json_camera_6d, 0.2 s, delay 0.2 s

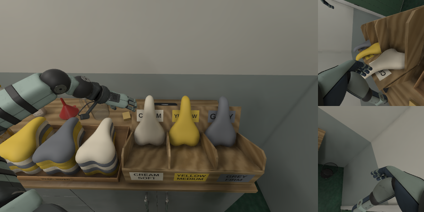R 532 79 225, 1 75 66, 74 -45 50, 81, tips 13 -10 103, 18 89 104, 3 90 105, -11 90 102. L -148 12 615, 2 32 95, -100 -4 3, 71, tips 12 2 104, 18 -81 106, 3 -81 105, -10 -82 102. Base. Head 23 41. Camera 1549, 0 -75 -66
{"right": {"position": [0.532, 0.079, 0.225], "rotation": [-0.675, -0.480, 0.560, 0.738, -0.451, 0.502], "gripper": 0.081, "thumb": [0.013, -0.010, 0.103], "index": [0.018, 0.089, 0.104], "middle": [0.003, 0.090, 0.105], "ring": [-0.011, 0.090, 0.102]}, "left": {"position": [-0.148, 0.012, 0.615], "rotation": [-0.044, 0.947, -0.317, -0.999, -0.037, 0.028], "gripper": 0.071, "thumb": [0.012, 0.002, 0.104], "index": [0.018, -0.081, 0.106], "middle": [0.003, -0.081, 0.105], "ring": [-0.010, -0.082, 0.102]}, "base": [0.000, 0.000, 0.000], "head": [0.400, 0.716]}

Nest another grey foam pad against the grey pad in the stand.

{"right": {"position": [0.532, 0.079, 0.225], "rotation": [-0.675, -0.480, 0.560, 0.738, -0.451, 0.502], "gripper": 0.081, "thumb": [0.013, -0.010, 0.103], "index": [0.018, 0.089, 0.104], "middle": [0.003, 0.090, 0.105], "ring": [-0.011, 0.090, 0.102]}, "left": {"position": [-0.248, 0.016, 0.616], "rotation": [-0.034, 0.883, -0.468, -0.999, -0.029, 0.019], "gripper": 0.071, "thumb": [0.012, 0.002, 0.104], "index": [0.018, -0.081, 0.106], "middle": [0.003, -0.081, 0.105], "ring": [-0.010, -0.082, 0.102]}, "base": [0.000, 0.000, 0.000], "head": [0.399, 0.716]}
